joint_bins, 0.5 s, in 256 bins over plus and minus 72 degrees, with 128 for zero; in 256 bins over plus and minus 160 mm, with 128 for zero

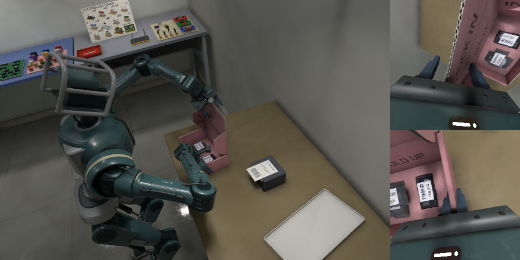R joints 78 39 -104 122 39 -77 93, 438 -114 34, 51 2 -86, 2 -100 0, 9. L joints 106 18 -96 89 77 -82 -16, 559 35 242, 49 3 -87, -87 -1 -49, 70. Torso joints 365. Base. Camera 135 -969 1113, 22 71 -67, 91 -40 -12

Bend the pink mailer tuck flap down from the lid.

128 128 128 128 128 128 128 0 126 128 127 130 125 130 130 163 128 128 128 128
